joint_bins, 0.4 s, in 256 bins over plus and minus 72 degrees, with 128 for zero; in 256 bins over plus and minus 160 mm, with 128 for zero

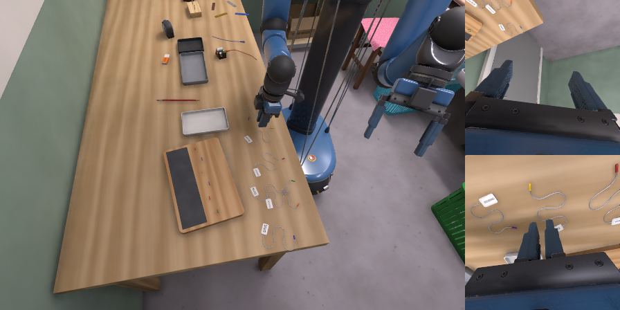R joints -26 4 105 -8 -109 74, 434 -78 67, 6 -12 -99, 78 63 -3, 14. L joints 6 13 135 1 -110 -6, 534 257 300, 61 4 -79, 0 100 6, 94. Torso joints 690. Camera 976 100 739, -47 -25 -85, -48 88 0

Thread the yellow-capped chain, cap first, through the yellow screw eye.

121 121 125 126 137 152 38 128 129 132 128 128 128 255 128
